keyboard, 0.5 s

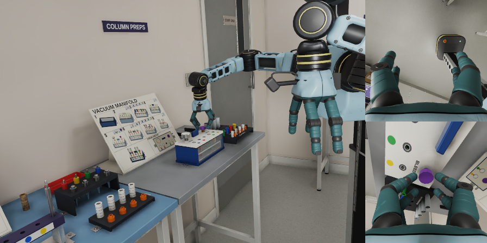R 66 334 1285, 3 98 17, -98 0 19, 32, tips 19 -24 131, 19 24 131, -19 24 131, -19 -24 131. L 245 185 543, 0 100 0, 5 0 100, 112, tips 19 66 131, 19 -66 131, -19 -66 131, -19 66 131. Base. Camera 451, -2 23 97, 100 9 0

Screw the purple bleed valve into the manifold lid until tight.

R> f1 x11 thumb 0 4 0 index 0 -6 0 middle 0 -4 0 ring 0 4 0
